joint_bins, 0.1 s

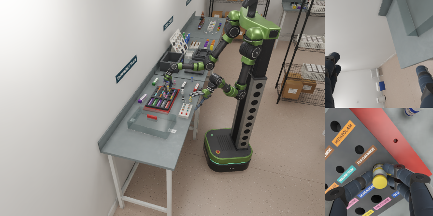R joints 0 23 73 20 -62 146, 669 -188 63, 0 -2 -100, -87 -50 1, 15, tips 0 -17 145, 12 15 147, -12 15 147. L joints 25 0 135 -1 -104 -2, 528 431 317, 86 40 -33, -31 -11 -94, 126, tips 0 75 145, 12 -74 147, -12 -74 147. Torso joints 736. Base. Camera 852 1838 1364, -5 -79 -61, -100 7 -2

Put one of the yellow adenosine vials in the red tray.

128 128 126 128 129 128 1 128 128 128 128 128 128 128 128 128 128 128 128 128 128 128 255 128 128 128 128 128 128 128 128 128 128 128 128 128
